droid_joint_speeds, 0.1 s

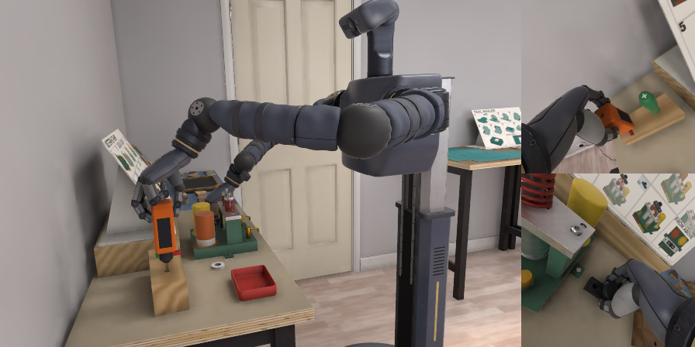R joints 59 56 -84 113 32 -62 69, 522 -225 15, 0 0 -100, 100 2 0, 22, tips 15 25 124, 21 62 125, 4 62 125, -12 61 122, -28 58 109. L joints 86 40 -81 83 58 -72 51, 683 225 201, 0 0 -100, -100 -9 0, 36, tips 16 -22 124, 23 -73 125, 6 -73 125, -10 -41 56, -22 -41 51. Torso joints 736. Base. Camera 644 990 426, -22 -95 -20, -97 23 -5

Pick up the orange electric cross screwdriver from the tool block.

[0.00, 0.03, 0.00, 0.04, 0.00, 0.00, 0.01, 0.92, 0.002, -0.156, 0.050, 0.003, 0.082, 0.033, -0.003, 0.038, 0.017, -0.003, 0.018, 0.008, 0.000, 0.000, 0.000, 0.19, -0.02, 0.12, 0.00, 0.13, -0.24, -0.10, 0.78, 0.000, 0.000, 0.000, 0.000, 0.000, 0.000, 0.000, 0.000, 0.000, 0.003, -0.017, -0.004, 0.000, 0.000, 0.000, -0.001, 0.000, 0.000, 0.00]
